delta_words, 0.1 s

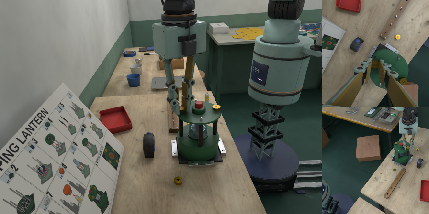R 40 345 617, 0 100 0, 91 0 42, 23. Base. Camera 525, -3 49 87, 100 6 0

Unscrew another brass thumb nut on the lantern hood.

R right 0 ccw 22 close 23
